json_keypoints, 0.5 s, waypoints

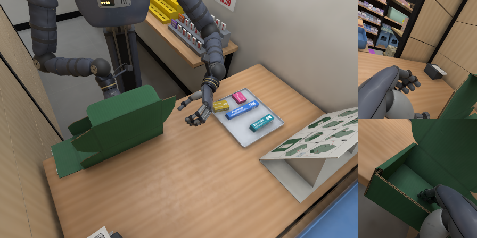R 421 -53 11, 9 2 -100, 96 27 9, 96, tips 16 -12 123, 21 105 124, 4 108 125, -12 107 122, -28 103 103. L 558 163 139, 18 -90 -39, -98 -13 -16, 53, tips 15 -13 124, 21 -81 125, 4 -81 125, -13 -81 122, -27 -83 109. Base. Camera 1011 -13 734, -58 20 -79, 27 96 4
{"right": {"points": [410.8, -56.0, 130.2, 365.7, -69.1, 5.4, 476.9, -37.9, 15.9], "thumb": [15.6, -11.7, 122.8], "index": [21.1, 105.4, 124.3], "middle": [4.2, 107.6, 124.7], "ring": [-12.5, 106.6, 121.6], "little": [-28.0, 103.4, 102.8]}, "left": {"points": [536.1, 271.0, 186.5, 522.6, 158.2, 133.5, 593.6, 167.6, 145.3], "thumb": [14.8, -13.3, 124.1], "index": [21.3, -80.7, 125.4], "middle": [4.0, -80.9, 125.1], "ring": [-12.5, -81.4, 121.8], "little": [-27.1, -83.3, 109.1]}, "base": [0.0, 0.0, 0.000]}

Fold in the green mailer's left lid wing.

{"right": {"points": [413.5, -54.5, 117.1, 364.4, -68.0, -4.3, 468.3, -38.1, -1.5], "thumb": [15.7, -11.8, 122.8], "index": [21.2, 105.4, 124.4], "middle": [6.2, 92.3, 128.7], "ring": [-12.5, 105.9, 121.6], "little": [-28.3, 104.7, 101.9]}, "left": {"points": [508.0, 217.0, 184.7, 487.6, 107.5, 127.9, 556.7, 111.4, 138.8], "thumb": [14.8, -14.2, 124.1], "index": [21.3, -78.8, 125.4], "middle": [4.0, -78.9, 125.1], "ring": [-12.5, -79.4, 121.8], "little": [-27.1, -82.3, 109.1]}}
